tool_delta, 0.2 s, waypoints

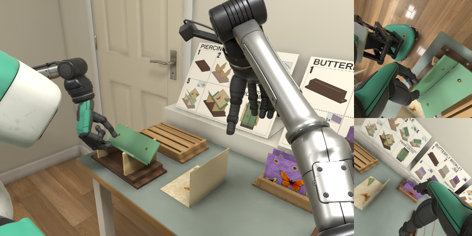R 140 205 482, 0 100 0, 64 0 77, 96, tips 15 -12 123, 21 106 124, 4 106 125, -13 107 122, -28 104 102. L -191 357 681, 70 67 24, 50 -71 50, 15, tips 15 -32 124, 24 -62 125, 7 -62 125, -10 -41 65, -22 -40 58. Base. Camera 1278, 1 39 92, 100 -1 0

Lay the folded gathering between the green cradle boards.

R499501501500500500500 L455524516505514480499t500500500i500501500m500501500r500500500l501500501 B500500500
